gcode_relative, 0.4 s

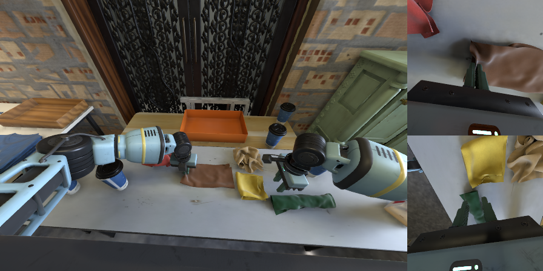R 409 -268 134, 0 0 -100, 100 -1 0, 30. L 503 109 31, 0 0 -100, -3 -100 0, 4. Base. Head 3 45. Camera 162 5 629, 71 4 -71, 5 -100 0

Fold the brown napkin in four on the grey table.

T2 G91 G1 X-0.1 Y-23.7 Z41.7 A0.5 B0.0 C-0.1 S0.0
